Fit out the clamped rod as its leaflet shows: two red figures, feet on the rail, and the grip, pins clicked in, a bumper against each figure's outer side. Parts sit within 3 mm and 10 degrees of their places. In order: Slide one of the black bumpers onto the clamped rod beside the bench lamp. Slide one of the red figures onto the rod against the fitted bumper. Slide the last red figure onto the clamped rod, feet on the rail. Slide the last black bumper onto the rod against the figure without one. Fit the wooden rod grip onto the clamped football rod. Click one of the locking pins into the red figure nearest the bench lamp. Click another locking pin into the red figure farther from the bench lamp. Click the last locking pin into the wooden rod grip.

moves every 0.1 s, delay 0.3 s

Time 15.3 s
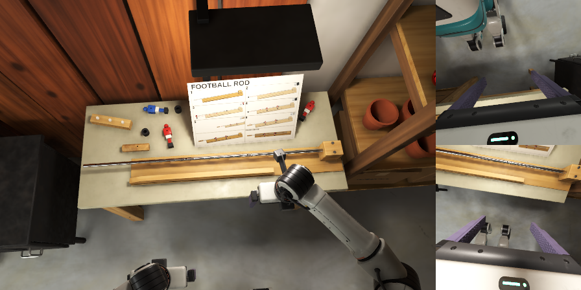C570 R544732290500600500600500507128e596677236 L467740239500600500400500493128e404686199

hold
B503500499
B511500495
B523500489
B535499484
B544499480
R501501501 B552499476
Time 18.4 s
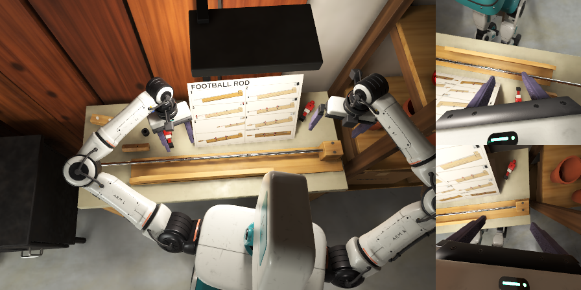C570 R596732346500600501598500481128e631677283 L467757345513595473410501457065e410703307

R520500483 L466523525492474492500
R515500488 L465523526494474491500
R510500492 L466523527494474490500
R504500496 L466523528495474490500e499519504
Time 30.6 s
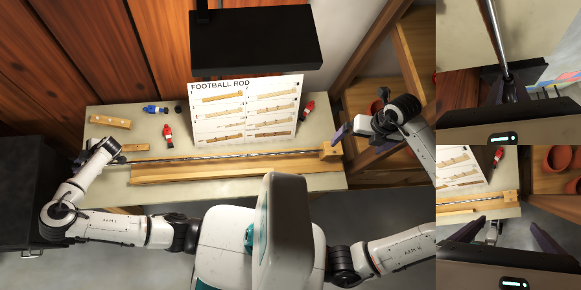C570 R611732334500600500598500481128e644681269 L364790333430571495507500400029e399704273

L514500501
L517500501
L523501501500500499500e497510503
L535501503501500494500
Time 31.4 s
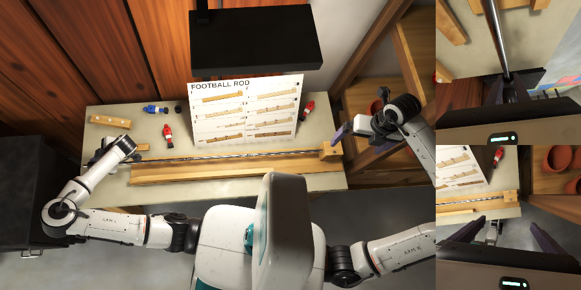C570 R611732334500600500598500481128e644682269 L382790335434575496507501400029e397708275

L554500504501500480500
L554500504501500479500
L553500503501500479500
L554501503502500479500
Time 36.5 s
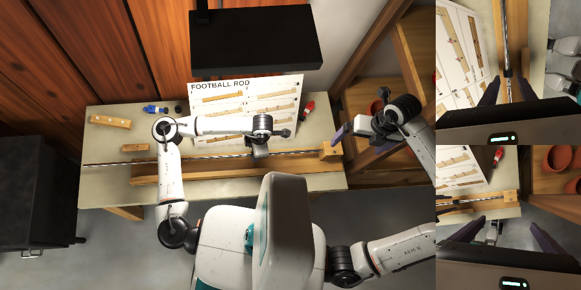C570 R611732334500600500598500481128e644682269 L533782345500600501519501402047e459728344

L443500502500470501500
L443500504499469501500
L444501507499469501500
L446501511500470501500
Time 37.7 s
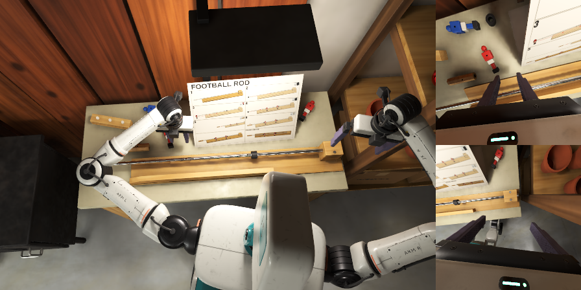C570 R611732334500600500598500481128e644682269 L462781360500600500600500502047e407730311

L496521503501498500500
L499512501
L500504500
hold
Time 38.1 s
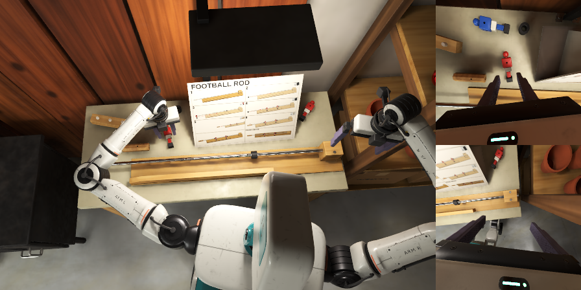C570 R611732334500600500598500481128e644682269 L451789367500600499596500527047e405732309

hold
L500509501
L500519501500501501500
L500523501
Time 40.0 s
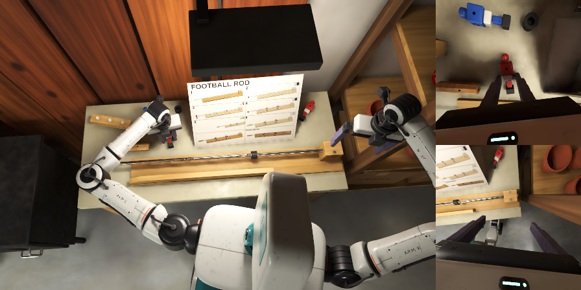C570 R611732334500600500598500481128e644682269 L450804368499600500597501526029e405736308

L500492500
L500478500500500499500
L500471500
L500473500
L500482500
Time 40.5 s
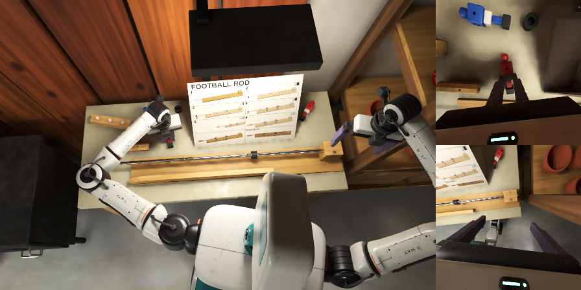C570 R611732334500600500598500481128e644682269 L450803368499600500597501526023e405735308

L500492500
hold
hold
hold
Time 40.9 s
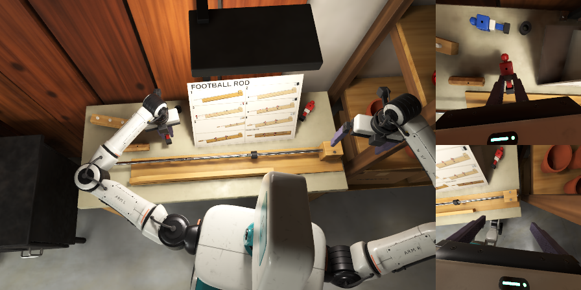C570 R611732334500600500598500481128e644682269 L450792368500600500597500526023e405733308

L497486498
L491473496
L476473488500501500500
L460482480500503500500
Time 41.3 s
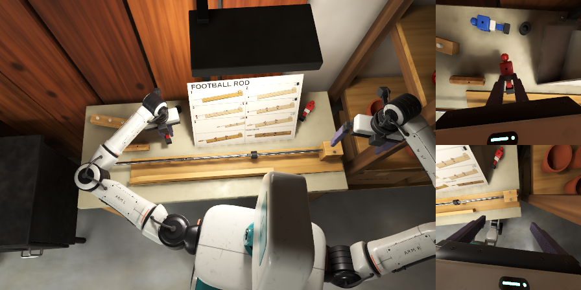C570 R611732334500600500598500481128e644682269 L450791367500600500597500526023e405733308

L450491476499503500500
L447497475499503500500
L447500474499503500500
L447500474500504501500
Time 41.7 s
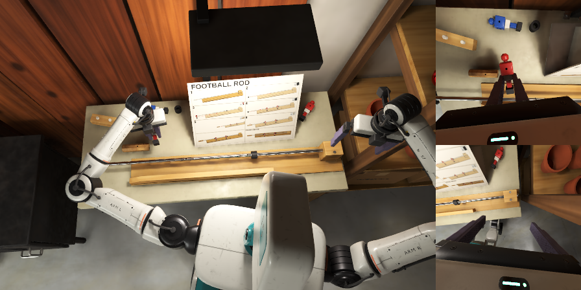C570 R611732334500600500598500481128e644682269 L437781361500600501597499523023e401731300

L447500474500504501500
L447500474500503501500e495501465
L447500475500503500500e497503469
L447500475500503500500e499502473
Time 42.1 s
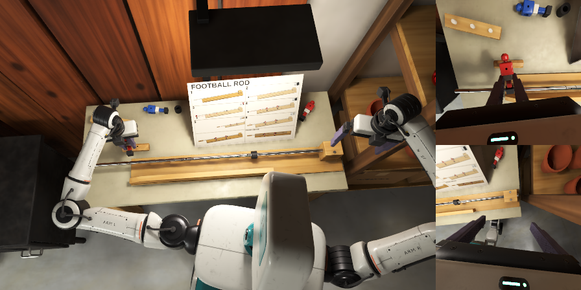C570 R611732334500600500598500481128e644682269 L414781350500600500598500518023e395730281

L446500474499503501500e501499477
L447501474499503501500e501499480
L448501475500503501500e501500484
L450502476500503501500e501500489
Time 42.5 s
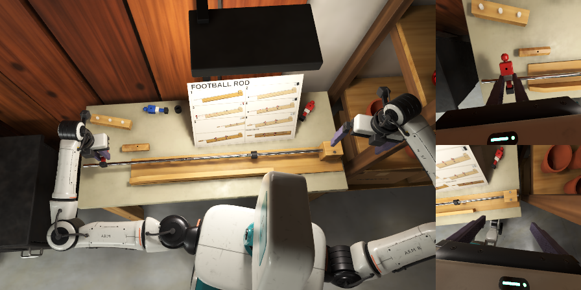C570 R611732334500600500598500481128e644681269 L390781339501600500599499513023e394730267

L460511481500503501500e501500491
L473520487e500502494
L486523494500501501500e501501494
L495520498e500500497
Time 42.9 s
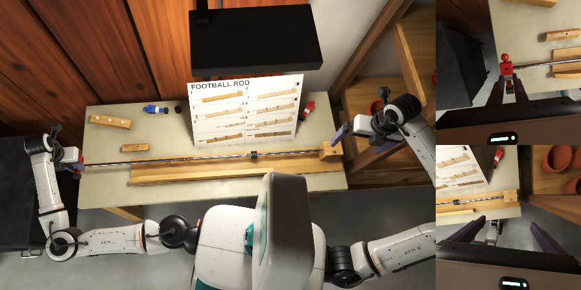C570 R611732334500600500598500481128e644681269 L368782328501600500600499509023e394730260

L499512500
hold
hold
hold
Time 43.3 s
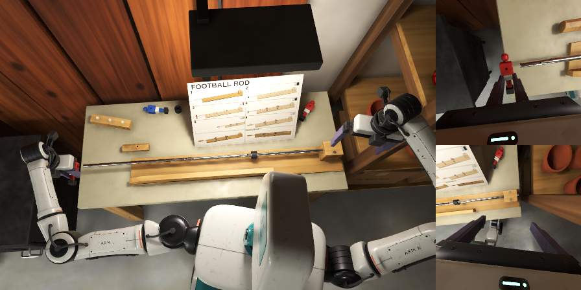C570 R611732334500600500598500481128e644681269 L363791325500600500600500507023e394731258

L507500500
L513500500
L514499500
L513499501
L513500501
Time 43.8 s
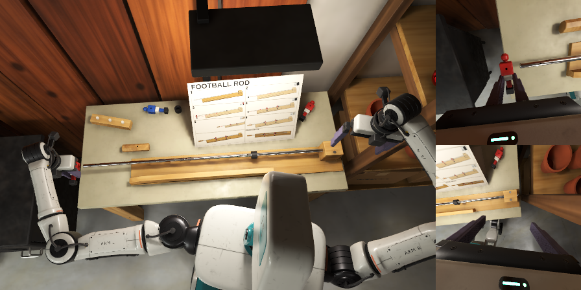C570 R611732334500600500598500481128e644681269 L364791325500600500600500507023e394731257

L516500501
L527500502499500500500
L539500503498500500500e500502498
L547499503498500499500e500503500
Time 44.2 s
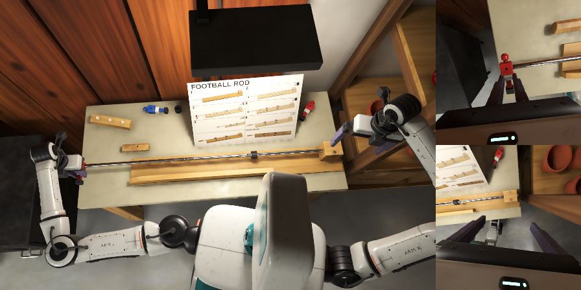C570 R611732334500600500598500481128e644681269 L370791326500600500600500507023e395730255

L550499503498500499500e499502503
L552499504498500499500e499501507
L553500504e499500510
L552500504499500499500e498500513
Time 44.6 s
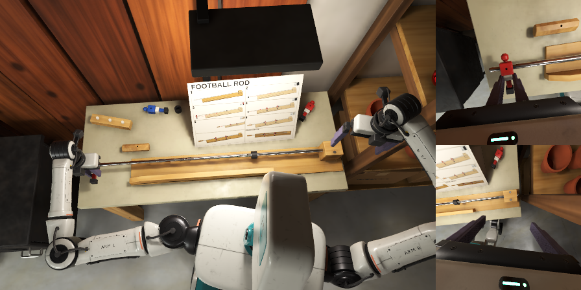C570 R611732334500600500598500481128e644682269 L386791327499600498600501507023e395731254

L552500504e498500517
L552500504e498500520
L553500504e498501525
L553500504
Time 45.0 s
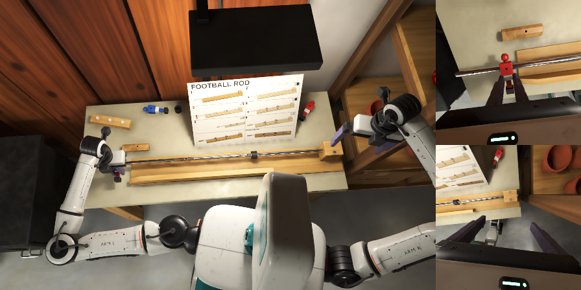C570 R611732334500600500598500481128e644682269 L408791328499600496600501507023e394731258

L552500504
L552500504
L552500504
L552500504
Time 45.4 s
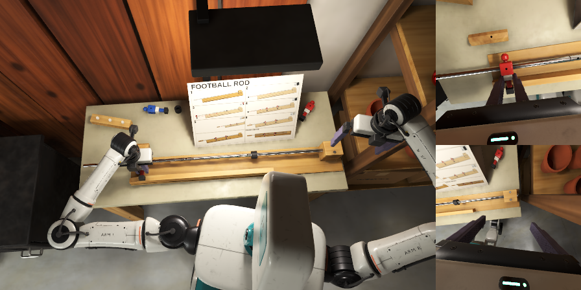C570 R611732334500600500598500481128e644681269 L432791330499600496600501507023e394731269

L552499504
L552500504
L552500504
Re500500499 L552500504e529498551
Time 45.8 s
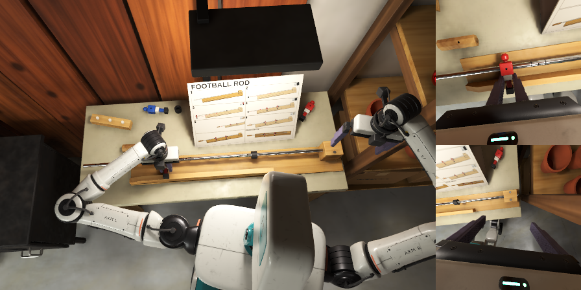C570 R611732334500600500598500481128e644681269 L454791332500600496600501507023e396731288

L552500504e535495549
L552500504
L552500504
L552500504
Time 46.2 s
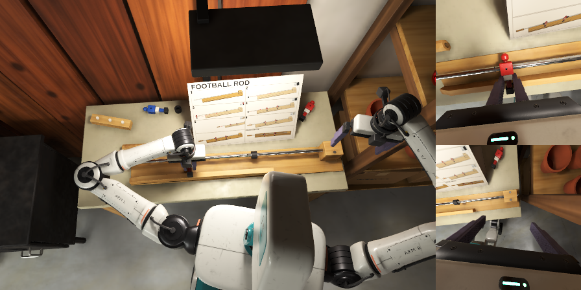C570 R611732334500600500598500481128e644681268 L477791333500600496600501507023e407731312

L552500504501500499500
L551501504502500499500
L548501504503500499500
L538501503503500500500
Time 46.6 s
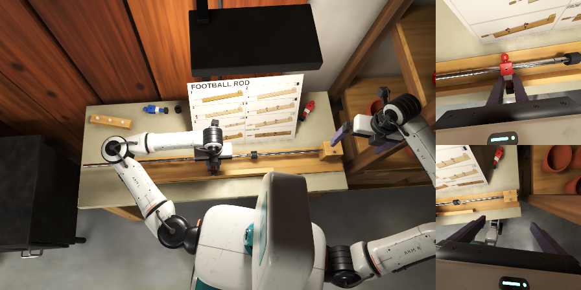C570 R611732334500600500598500481128e644681268 L500791335500600495600501507023e426730331

L526500502503500500500
L513500502
L504500501
hold
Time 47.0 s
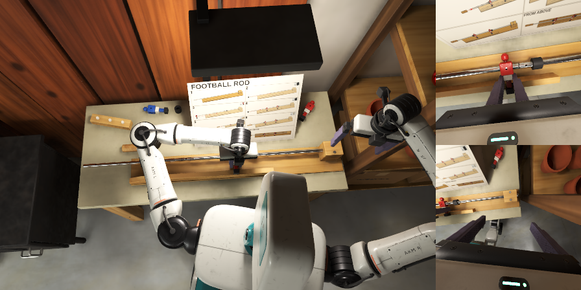C570 R611732334500600500598500481128e644681268 L521791336499600499600501508023e446730341

L500500500
L501500500
L508500501
L516500501
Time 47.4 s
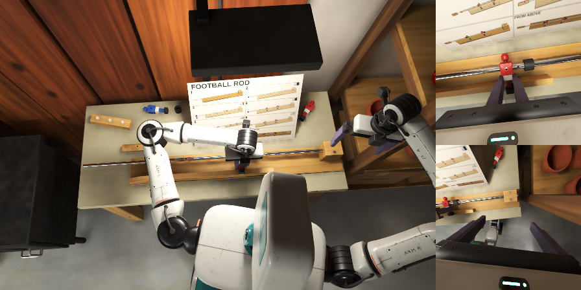C570 R611732334500600500598500481128e644681268 L524791337500600500600500508023e450730342

L515500501
L511500501500500499500
L507499501
L505500500
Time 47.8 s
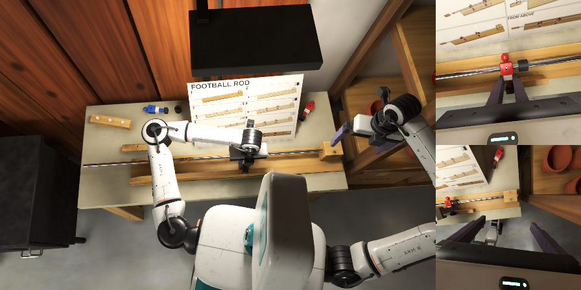C570 R611732334500600500598500481128e644681268 L529791337499600500600501508023e453730343

hold
hold
hold
L500500500500500500525
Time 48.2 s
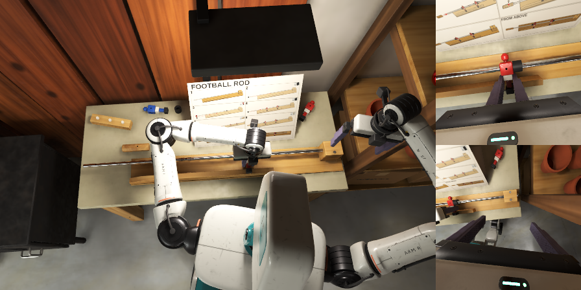C570 R611732334500600500598500481128e644681268 L532791337500600500600500508023e456730344

hold
hold
hold
hold
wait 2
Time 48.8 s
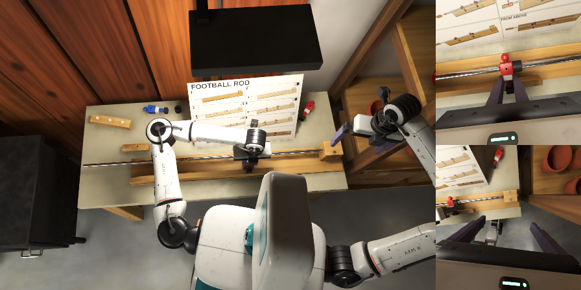C570 R611732334500600500598500481128e644681268 L532791337500600500600500508033e457730344

hold
L499485501500500500536
L498471504
L492465516500500501500
L484468529
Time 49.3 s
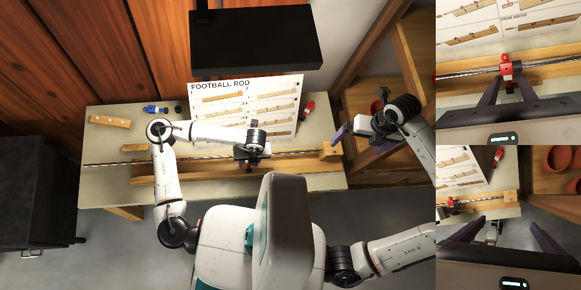C570 R611732334500600500598500481128e644681268 L531791337500600500600500508048e457730344

L479480539
L477493542
L481499534
L487500523
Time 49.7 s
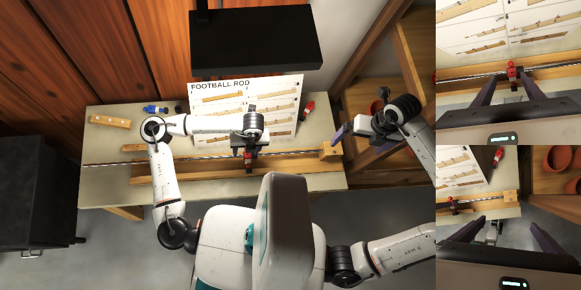C570 R611732334500600500598500481128e644681268 L527776346500600500600500508080e454723343

L494500511
hold
hold
hold
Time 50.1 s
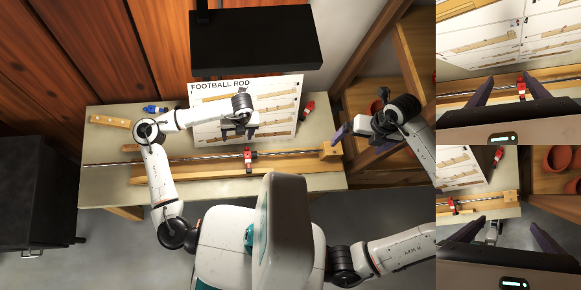C570 R611732334500600500598500481128e644681268 L520776359500600500600500508084e449723342

B500500497
B500500488
B500500475
R501500499 L501500500 B500500462
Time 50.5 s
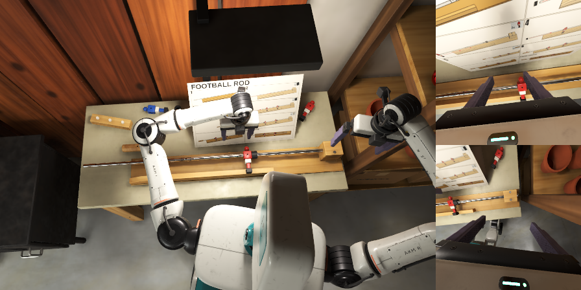C570 R611732334500600500598500481128e644681268 L519776359500600500600500507084e448723342

B500500451
R501500499 L501500500 B500500442
L501500500 B500500435
L501500500500501500500 B500500429
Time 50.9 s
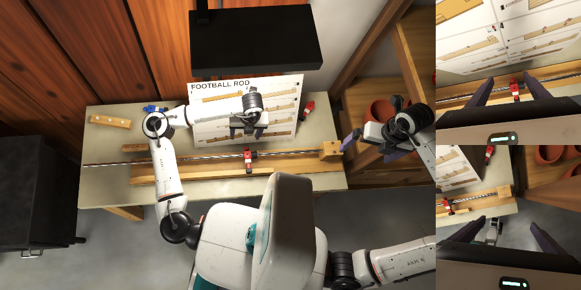C570 R618732326500600500596500473128e646681260 L530776360500600500600500499084e455723347

B500500426
B500500425
B500500427
B500500431
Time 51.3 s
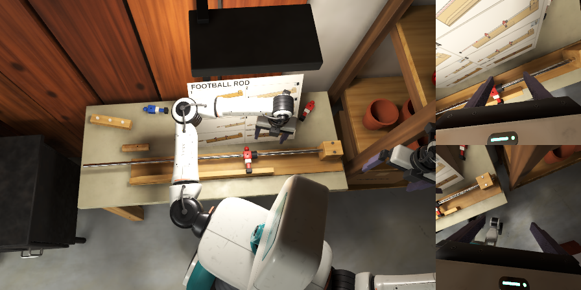C570 R633732305500600500589500453128e647682237 L554776357500600500597501477084e477723359

B500500438
B500500446
B500500456
B500500467
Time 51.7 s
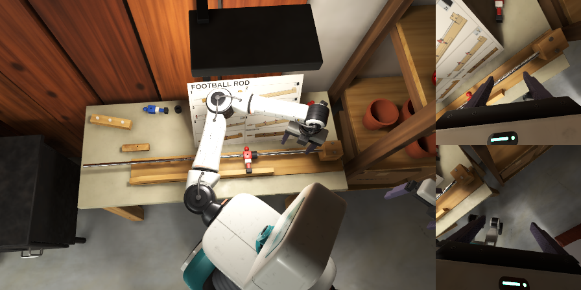C570 R644732281500600500576500435128e642682210 L578776349499600500590501457084e504723368

R500500501 B500500480
L499500501
L499500501500499499500
hold
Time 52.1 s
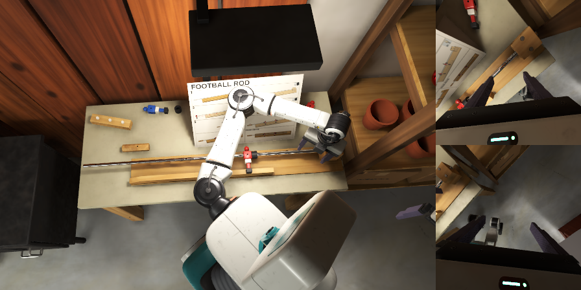C570 R648732266500600500568500426128e636682195 L590776342499600500584501446084e522723370

R500500500 L500500500500500500500
hold
hold
L501500502
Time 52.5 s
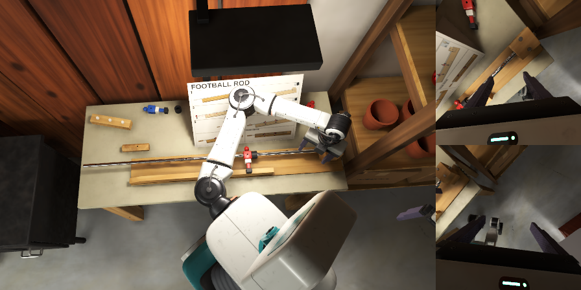C570 R648732266500600500567500426128e636681194 L590776342500600500584500446084e522723370

L507500511499501500500
L514500523498502501500
L522500535498503502500
L527501543498503502500
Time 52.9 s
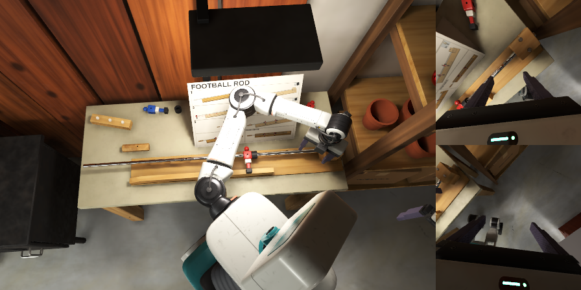C570 R648732266500600500567500426128e636681194 L591776342500600500584500446084e523723370

L525503546498503501500
L520505547498504501500
L511508545
L503511541500502500500
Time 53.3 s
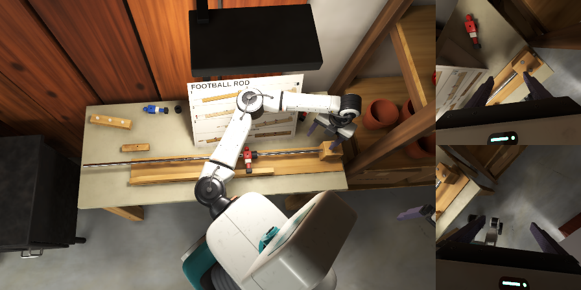C570 R648732266500600500567500426128e636681194 L601776359497600496582500442084e528724368

L497513539
L494515537501501499500
L493518534501501499500
L494520530501501500500
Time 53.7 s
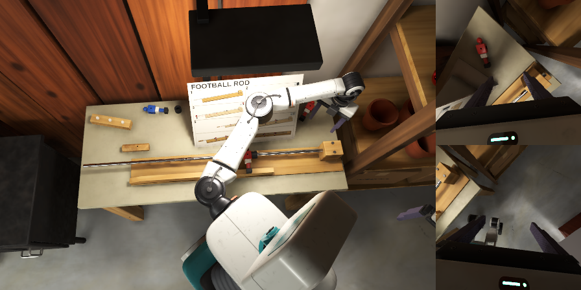C570 R648732266500600500567500426128e636681194 L604780377495600494579500439084e535724364

L497519522
L499516514
L499510507
hold
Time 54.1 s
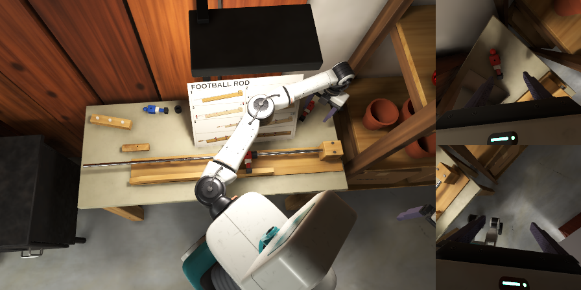C570 R648732266500600500567500426128e636681194 L602788391495600494578500438084e537727364

hold
hold
L501499500
L501499500500500499500
hold
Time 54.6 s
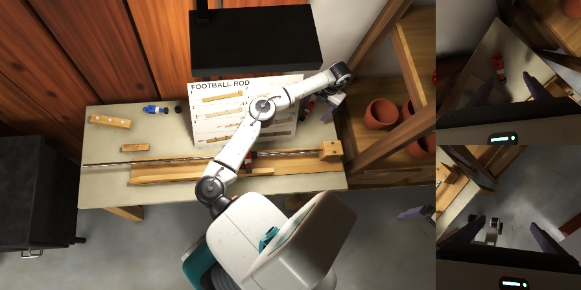C570 R648732266500600500567500426128e636681194 L601791394495600494578500438084e538729363

hold
hold
L500510500
L500519501500500501500
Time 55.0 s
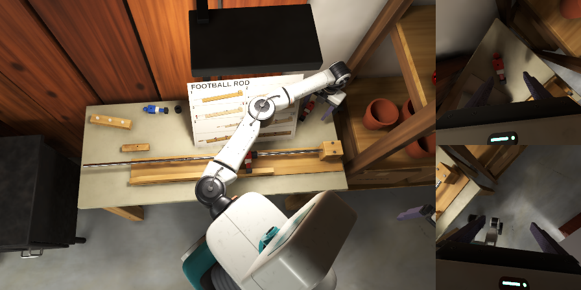C570 R648732266500600500567500426128e636681194 L602791394496600494578500438084e538729363

L500523501
L500523500
L499519500
L500513500
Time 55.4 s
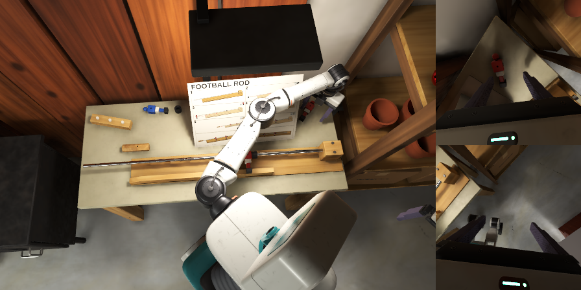C570 R648732266500600500567500426128e636681194 L602797394495600494578500438084e538731363

L500506500
L500502500
hold
hold
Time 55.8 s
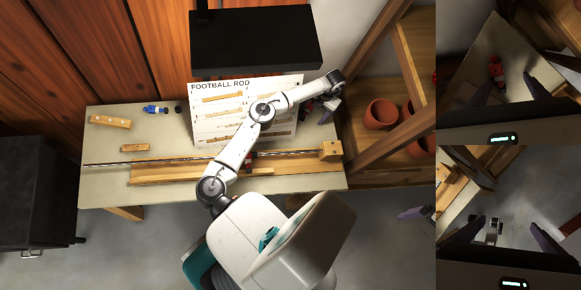C570 R648732266500600500567500426128e636681194 L602804394495600494578500438084e538735363

L500500500500500500460
L500500500500500500460
L500500500500500500460
hold
L500500500500500500460
L500500500500500500465
hold
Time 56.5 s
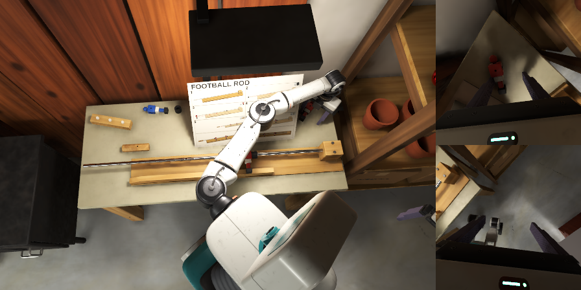C570 R648732266500600500567500426128e636681194 L602804394495600494578500438068e538735363

hold
L500498500
L500485500
L500471499
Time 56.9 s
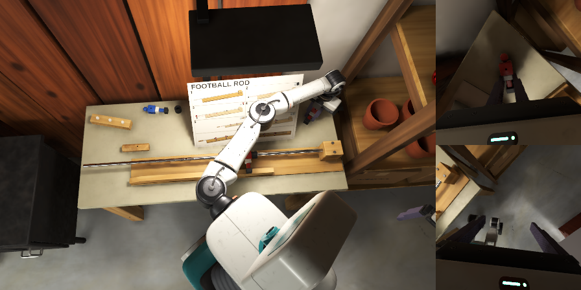C570 R648732266500600500567500426128e636681194 L602804394495600494578500438023e538735363

L500462493
L501461483
L502464468
L501469455
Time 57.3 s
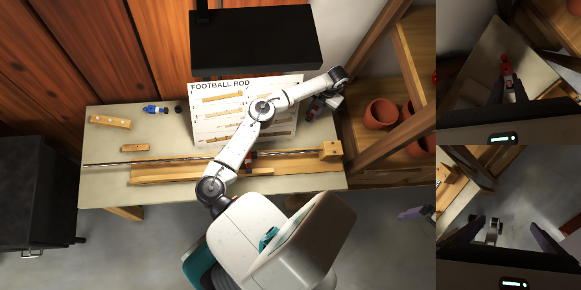C570 R648732266500600500567500426128e636681194 L602795394495600495578500438023e538732363

L491474450
L478478453
L460484466e459492515
L447490480e446491516
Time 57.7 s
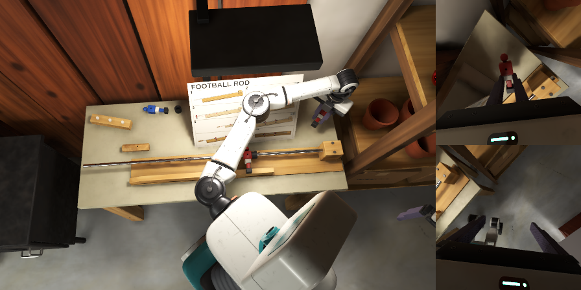C570 R648732266500600500567500426128e636681194 L602780378496600496578501438023e533726366

L440495488e444494513
L439496490e442501509
L438497491e443504504
L439497493
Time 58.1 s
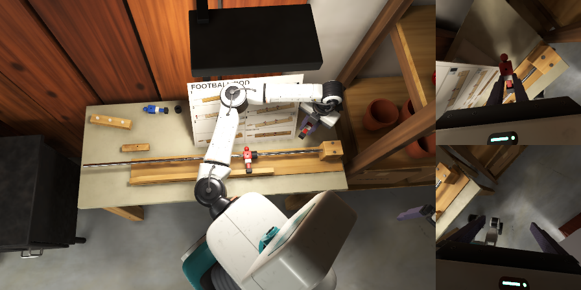C570 R648732266500600500567500426128e636682194 L583774365497600496578500438023e515722372

L439496493
L439496492
L441496493
L445497493
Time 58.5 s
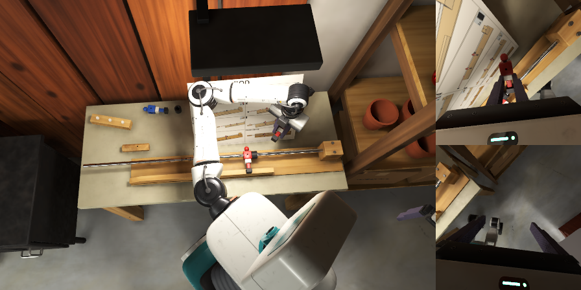C570 R648732266500600500567500426128e636682194 L557773362496600495578500438023e490723374

L457498494
L471498497
L486499499
hold
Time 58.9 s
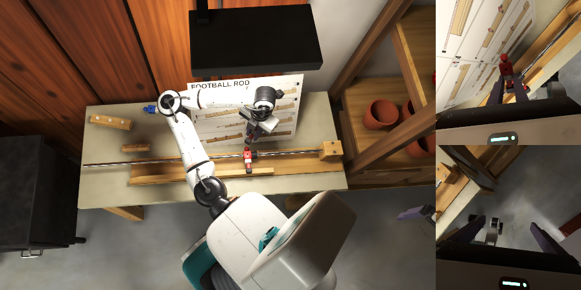C570 R648732266500600500567500426128e636682194 L532771359496600495578500438023e465726368

hold
L500500500
B500500501
B500500507
